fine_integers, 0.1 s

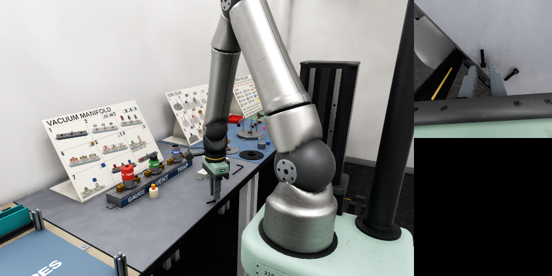R -121 -301 32, 0 0 -100, -60 -80 0, 18. Base. Camera 582 109 494, -81 -50 -31, -53 85 -1
-12061,-30123,3211,29819,-9877,55,1838,0,0,0

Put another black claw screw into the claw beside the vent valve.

-12048,-30110,2991,29790,-9939,-18,1838,14,-8,6
